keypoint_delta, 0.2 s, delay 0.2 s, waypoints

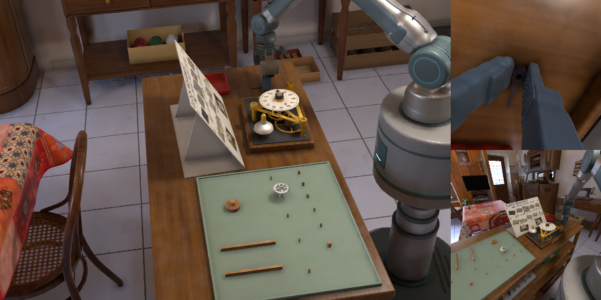R 98 1230 1973, 1 99 -11, 8 -11 -99, 16. Base. Camera 1242, -3 61 79, 100 5 0

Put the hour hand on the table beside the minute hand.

R500500499499501514501499490 B500501500
